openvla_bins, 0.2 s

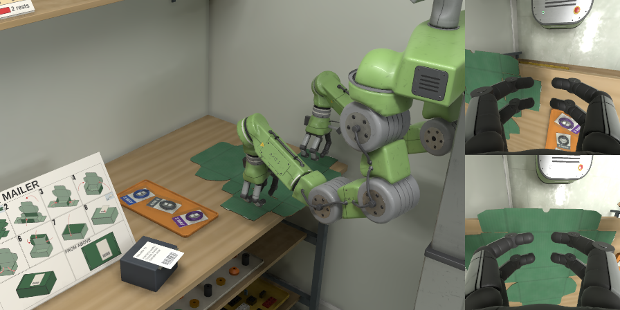R 272 10 2056, -10 92 37, -57 25 -78, 24, tips 18 -20 131, 18 20 131, -18 20 131, -18 -20 131. L 87 125 1822, 12 77 63, -57 57 -59, 24, tips 18 20 131, 18 -20 130, -18 -20 130, -18 20 130. Base. Camera 1091, 3 -88 -47

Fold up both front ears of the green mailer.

128 128 128 128 128 128 48 128 128 128 128 128 128 128 128 128 128 128 128 128 128 128 128 128 128 49 128 128 128 128 128 128 128 128 128 128 128 128 132 91 123
